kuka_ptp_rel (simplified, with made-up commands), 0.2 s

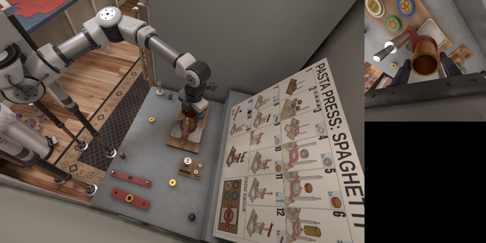R joints -59 106 97 85 74 85 96, 789 160 173, -1 0 -100, 86 -51 -1, 66. Torso joints 608. Camera 834 -251 753, -10 54 -84, 96 27 6

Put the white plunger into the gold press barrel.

PTP_REL {A1 -0.05, A2 1.09, A3 -1.08, A4 -0.51, A5 -1.01, A6 1.29, A7 0.32}
